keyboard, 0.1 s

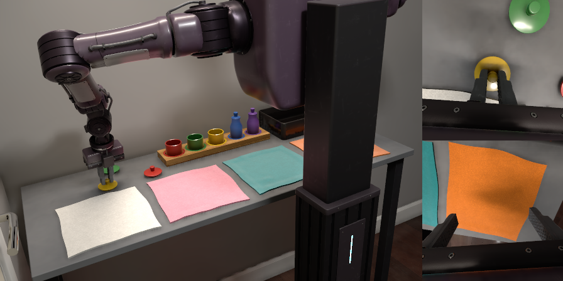R 399 492 1344, -5 100 -2, 77 5 64, 110. L -365 615 1134, -11 98 18, 85 0 53, 15. Base. Camera 646, -3 41 91, 100 7 0

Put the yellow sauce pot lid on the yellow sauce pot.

L> d1 r5 w2 x3
